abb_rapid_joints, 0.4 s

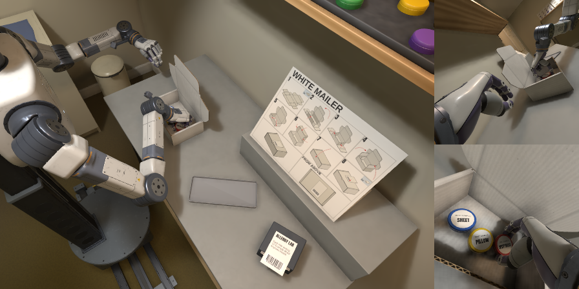R joints 29 22 -58 105 4 -83 62, 507 -57 17, 0 0 -100, 100 -5 0, 45, tips 16 15 124, 24 75 125, 7 74 125, -10 43 56, -22 42 51. L joints 25 38 -14 75 115 -73 -81, 568 239 134, 19 -61 -77, -23 73 -64, 3, tips 15 -38 124, 23 -56 125, 7 -56 125, -10 -40 66, -22 -39 59. Torso joints 745. Base. Camera 192 -782 997, 33 46 -82, 82 -57 0
T_ROB_R: MoveAbsJ [29.0,22.0,-57.8,104.6,3.9,-83.3,61.9], vmax, fine, tool0;
T_ROB_R: g_MoveTo 45.2;
T_ROB_R: Set_thumb [16.0,14.7,124.4];
T_ROB_R: Set_index [24.1,75.4,125.2];
T_ROB_R: Set_middle [6.7,74.3,124.9];
T_ROB_R: Set_ring [-9.9,42.9,55.6];
T_ROB_R: Set_little [-21.8,41.6,50.8];
T_ROB_L: MoveAbsJ [24.7,38.2,-13.7,74.5,115.3,-73.3,-81.3], vmax, fine, tool0;
T_ROB_L: g_MoveTo 3.3;
T_ROB_L: Set_thumb [15.3,-37.5,124.5];
T_ROB_L: Set_index [23.4,-55.5,124.9];
T_ROB_L: Set_middle [6.6,-56.1,125.4];
T_ROB_L: Set_ring [-9.7,-40.1,66.5];
T_ROB_L: Set_little [-21.5,-39.2,59.4];
Set_torso [745.1];
Set_base [0.0,0.0,0.0];

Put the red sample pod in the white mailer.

T_ROB_R: MoveAbsJ [29.0,22.0,-57.8,104.5,4.0,-83.2,61.9], vmax, fine, tool0;
T_ROB_R: g_MoveTo 53.6;
T_ROB_R: Set_thumb [15.8,9.1,124.5];
T_ROB_R: Set_index [24.0,81.7,125.1];
T_ROB_R: Set_middle [6.8,81.2,125.0];
T_ROB_R: Set_ring [-10.0,43.1,55.3];
T_ROB_R: Set_little [-21.4,41.6,50.9];
T_ROB_L: MoveAbsJ [24.8,38.2,-13.8,74.5,115.3,-73.3,-81.3], vmax, fine, tool0;
T_ROB_L: g_MoveTo 3.6;
T_ROB_L: Set_thumb [15.2,-37.5,123.8];
T_ROB_L: Set_index [23.4,-55.6,124.9];
T_ROB_L: Set_middle [6.5,-55.7,124.7];
T_ROB_L: Set_ring [-9.8,-40.0,66.5];
T_ROB_L: Set_little [-20.9,-39.3,59.0];
Set_base [0.0,0.2,0.0];
